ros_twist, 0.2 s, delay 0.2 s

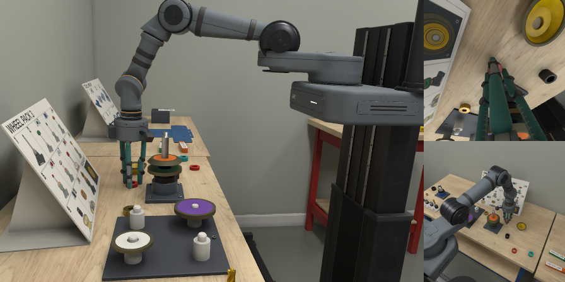R 615 -144 17, 0 0 -100, -17 -98 0, 36. Base. Camera 535 909 403, -15 -96 -23, -99 15 4

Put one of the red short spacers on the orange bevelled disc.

twist: {linear: {x: -0.001, y: -0.001, z: 0.125}, angular: {x: 0.00, y: 0.00, z: 0.00}}
gripper: {position: 0.024}
cmd_vel: {linear: {x: 0.000, y: 0.000}, angular: {z: 0.00}}
